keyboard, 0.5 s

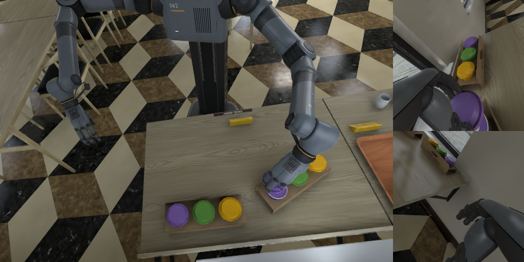R -544 734 510, 1 100 0, 42 0 -91, 88, tips 17 -6 124, 28 99 124, 6 99 125, -17 99 121. L 192 724 255, -2 100 0, 78 1 63, 59, tips 17 -9 124, 27 -84 125, 6 -84 124, -13 -41 60. Base. Camera 881, -9 83 54, 99 11 0

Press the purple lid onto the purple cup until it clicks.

R> x1 L> d18 f10 s7 x15
